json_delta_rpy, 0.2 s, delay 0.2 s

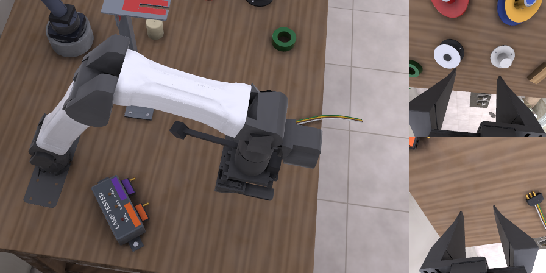R 410 -296 89, -5 -3 -100, -1 100 -3, 55. L 396 296 120, 5 0 -100, 4 100 0, 75. Camera 447 -638 975, -9 42 -90, 98 20 0

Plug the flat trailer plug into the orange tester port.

{"right": {"position": {"x": 21.6, "y": 33.1, "z": -15.0}, "rotation": {"roll": -0.1, "pitch": 0.4, "yaw": 4.2}}}
